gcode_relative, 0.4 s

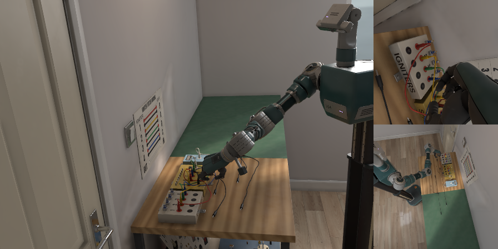R 653 -25 132, -10 -48 -87, 98 -22 0, 10, tips 18 29 107, 18 65 108, 6 43 74, -10 40 66, -22 39 59. Base. Camera 1130 1194 851, -29 -89 -34, -94 33 -8

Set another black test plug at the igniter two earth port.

G91 G1 X-4.3 Y10.9 Z-15.7 A13.2 B-3.1 C-9.8 S9.8
